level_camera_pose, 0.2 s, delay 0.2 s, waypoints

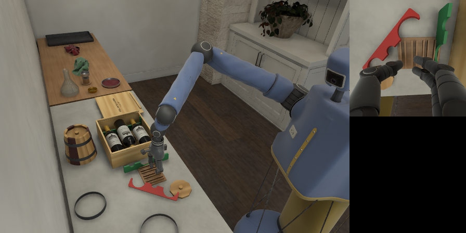R -52 1010 933, -4 100 2, -37 -3 93, 23, tips 0 -23 175, 15 23 178, -15 22 178. Base. Camera 1101, 3 59 81, 100 -5 0
R487753483496600502463497593023t500500500i500500500m500500500 B500500500

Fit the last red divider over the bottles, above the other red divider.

R488754474498600504488496599056t500483501i500516500m500517501
